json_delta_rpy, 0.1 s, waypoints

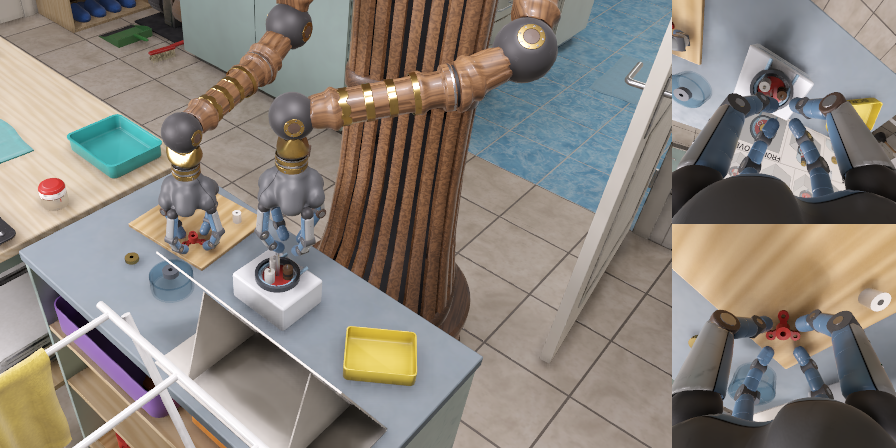R 551 -355 30, 0 0 -100, 20 98 0, 52, tips 0 -36 179, 36 0 179, 0 35 179, -36 0 179. L 638 -92 176, 0 0 -100, -77 63 0, 29, tips 0 24 179, 24 0 179, 0 -24 179, -24 0 179. Camera 1584 241 1069, -74 -19 -64, -29 95 5

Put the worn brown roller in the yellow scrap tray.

{"right": {"position": {"x": -4.6, "y": 1.6, "z": 26.5}, "rotation": {"roll": 0.0, "pitch": 0.1, "yaw": 0.7}, "grip": 0.21, "thumb": {"thumb_x": 0.0, "thumb_y": 6.0, "thumb_z": 0.0}, "index": {"index_x": -5.0, "index_y": 0.0, "index_z": 0.0}, "middle": {"middle_x": 0.0, "middle_y": -5.0, "middle_z": 0.0}, "ring": {"ring_x": 5.0, "ring_y": 0.0, "ring_z": 0.0}}, "left": {"position": {"x": -0.7, "y": 0.4, "z": -27.9}, "grip": 0.14, "thumb": {"thumb_x": 0.0, "thumb_y": -0.2, "thumb_z": 0.0}, "index": {"index_x": 0.4, "index_y": 0.0, "index_z": 0.3}, "middle": {"middle_x": 0.0, "middle_y": -0.4, "middle_z": 0.3}, "ring": {"ring_x": -0.4, "ring_y": 0.0, "ring_z": 0.3}}}
